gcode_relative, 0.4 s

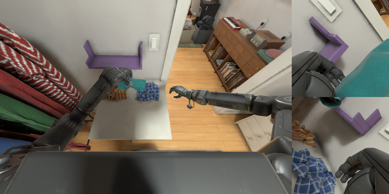R 518 -177 987, 28 30 -91, 62 67 41, 30, tips 13 18 104, 17 60 105, 3 60 106, -10 61 102, -23 63 92. L 555 124 1101, 21 -5 -98, -94 26 -21, 43, tips 14 0 105, 18 -56 106, 3 -55 104, -11 -53 103, -23 -52 92. Base. Head 0 57. Camera 124 28 1567, 54 -1 -84, 0 -100 2

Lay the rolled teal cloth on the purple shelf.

T1 G91 G1 X-0.3 Y0.3 Z0.2 A0.0 B0.0 C0.0 S30.1
T2 G91 G1 X30.1 Y42.4 Z39.5 A-1.5 B-6.6 C5.7 S28.5
T2 M100 (little) -0.4 1.2 0.0
